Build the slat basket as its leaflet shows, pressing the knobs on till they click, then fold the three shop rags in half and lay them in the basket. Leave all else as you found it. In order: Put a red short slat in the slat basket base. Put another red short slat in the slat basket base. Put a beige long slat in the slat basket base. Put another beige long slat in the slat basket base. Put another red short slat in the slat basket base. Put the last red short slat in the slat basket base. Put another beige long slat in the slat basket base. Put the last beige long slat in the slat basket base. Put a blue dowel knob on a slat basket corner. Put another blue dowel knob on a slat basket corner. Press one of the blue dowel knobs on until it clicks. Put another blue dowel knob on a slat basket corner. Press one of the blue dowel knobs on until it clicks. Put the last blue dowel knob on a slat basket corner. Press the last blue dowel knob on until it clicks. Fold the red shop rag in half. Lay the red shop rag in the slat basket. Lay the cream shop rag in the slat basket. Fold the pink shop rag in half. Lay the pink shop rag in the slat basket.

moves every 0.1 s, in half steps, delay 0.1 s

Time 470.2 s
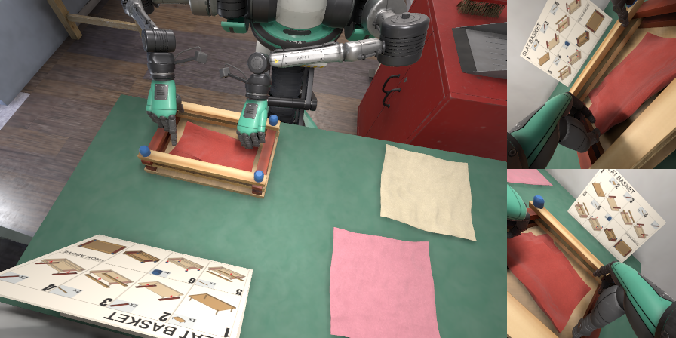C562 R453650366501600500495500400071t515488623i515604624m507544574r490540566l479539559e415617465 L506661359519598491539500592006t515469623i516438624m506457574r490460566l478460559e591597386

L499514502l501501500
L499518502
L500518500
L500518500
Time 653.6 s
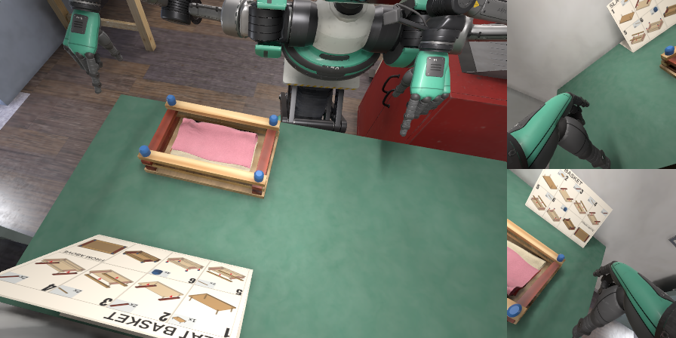C562 R415617382500600500476500403071t515488623i515604624m506544574r490541566l479539560e446623462 L593619353500600500511500599072t515513623i515394624m506456574r490460566l479460559e679591386

done
